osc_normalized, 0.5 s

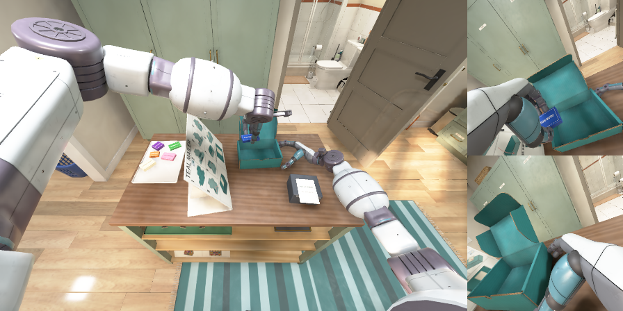R 730 -252 882, 1 88 -47, 100 -2 -1, 119, tips 21 -25 146, 30 140 147, 6 138 150. L 687 -78 1058, 3 1 -100, -98 -19 -3, 35, tips 21 -30 153, 30 -86 154, 6 -86 154. Base. Head 0 47. Camera 109 0 1547, 68 0 -73, 0 -100 0

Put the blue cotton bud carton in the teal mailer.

[0.004, -0.017, 0.015, 0.000, 0.000, 0.000, -1.00, 0.003, 0.018, 0.004, 0.000, -0.009, 0.004, 0.000, -0.009, -0.003, 0.279, -0.250, -0.505, 0.009, 0.000, -0.001, 0.66, -0.007, 0.000, 0.000, 0.000, 0.000, 0.000, 0.000, 0.000, 0.000, 0.000, 0.000, 0.000, 0.000, 0.000]
